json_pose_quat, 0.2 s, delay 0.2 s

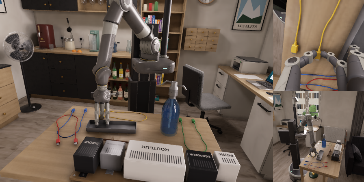R 314 -356 822, -2 -3 -100, 100 -4 -2, 9, tips 0 -17 174, 30 105 172, 0 16 177, -30 108 170. Base. Camera 1278 -367 1354, -91 21 -36, 21 98 4
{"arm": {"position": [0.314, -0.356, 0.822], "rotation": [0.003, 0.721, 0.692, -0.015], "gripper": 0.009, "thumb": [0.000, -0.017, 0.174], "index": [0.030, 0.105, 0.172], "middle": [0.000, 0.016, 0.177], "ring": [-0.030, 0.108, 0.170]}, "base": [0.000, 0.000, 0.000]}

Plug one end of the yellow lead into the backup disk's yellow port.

{"arm": {"position": [0.316, -0.356, 0.844], "rotation": [0.011, 0.715, 0.699, -0.017], "gripper": 0.000, "thumb": [0.000, 0.021, 0.151], "index": [0.030, 0.108, 0.170], "middle": [0.000, -0.038, 0.135], "ring": [-0.030, 0.101, 0.173]}}
